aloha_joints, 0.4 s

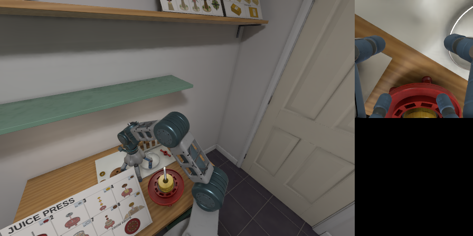R joints 52 -79 30 96 0 57 130, 519 50 108, -5 -2 -100, -23 -97 3, 109, tips 0 -64 158, 66 0 158, 0 64 158, -64 0 157. Torso joints 588. Base. Camera 14 114 780, 69 -46 -55, -55 -83 0
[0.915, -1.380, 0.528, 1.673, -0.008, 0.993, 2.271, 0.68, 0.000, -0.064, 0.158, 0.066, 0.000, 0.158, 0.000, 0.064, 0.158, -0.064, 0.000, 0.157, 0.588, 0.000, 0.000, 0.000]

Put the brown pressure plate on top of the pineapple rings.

[0.724, -1.245, 0.762, 1.334, 0.001, 1.058, 2.157, 0.46, 0.000, -0.045, 0.158, 0.050, 0.000, 0.158, 0.000, 0.045, 0.158, -0.045, 0.000, 0.158, 0.591, 0.000, 0.000, 0.000]
